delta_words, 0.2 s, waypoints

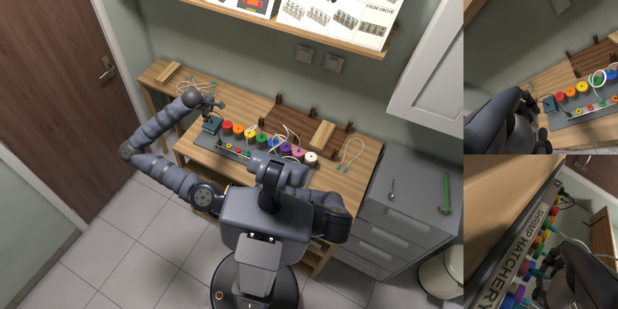R 154 1253 876, 66 18 73, -74 -3 68, 1, tips 17 35 106, 18 57 108, 7 45 62, -10 43 56, -22 42 51. L -120 953 883, -1 100 0, -25 0 -97, 15, tips 17 -26 106, 17 -68 108, 7 -44 74, -10 -41 66, -21 -39 60. Base. Camera 2204, -2 81 58, 100 3 0

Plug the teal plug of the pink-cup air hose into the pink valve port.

R right 3 down 8 tipaway 0 close 1t504526482i506475481m500500500r500500500l500500500 L away 1 close 1t500500500i499500500m500500500r500500500l500500500 B500500500
